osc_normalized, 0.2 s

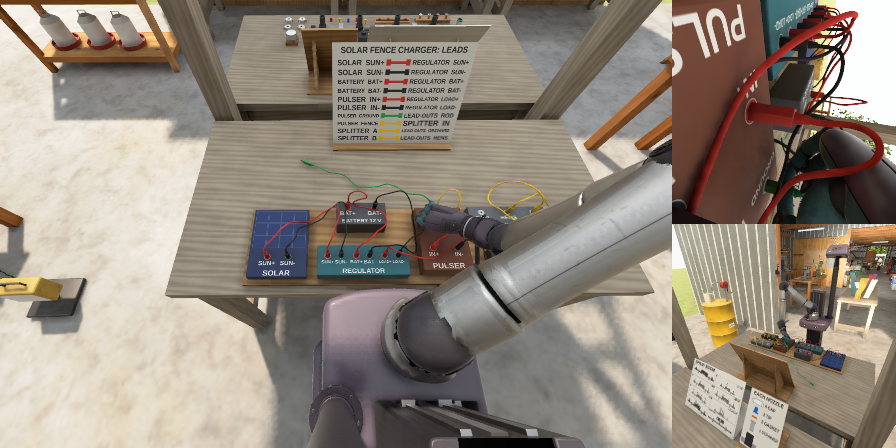R 423 -121 928, 79 1 -61, -1 100 1, 0, tips 14 35 107, 18 57 110, 6 44 63, -10 43 56, -22 42 51. Base. Head 0 62. Camera 5 153 1642, 47 0 -88, 0 -100 0

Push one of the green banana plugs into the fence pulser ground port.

[-0.002, -0.003, 0.007, 0.000, 0.000, 0.000, 1.00, -0.008, -0.013, 0.018, -0.002, 0.012, 0.011, 0.000, 0.000, 0.006, 0.000, 0.000, 0.000, 0.000, 0.000, 0.000, 0.000, 0.000, 0.000, 0.000, 0.000]
